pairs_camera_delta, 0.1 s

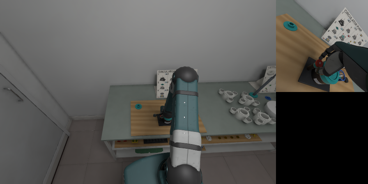R 204 199 1007, 0 69 73, 15 -72 68, 16, tips 12 25 124, 19 67 126, 6 44 70. Camera 1739, 0 -68 -73

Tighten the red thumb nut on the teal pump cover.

position x=+0 y=+0 z=+0 grip=-10 thumb thumb_x=-13 thumb_y=+8 thumb_z=+0 index index_x=+13 index_y=-8 index_z=+0 middle middle_x=+0 middle_y=+0 middle_z=+0
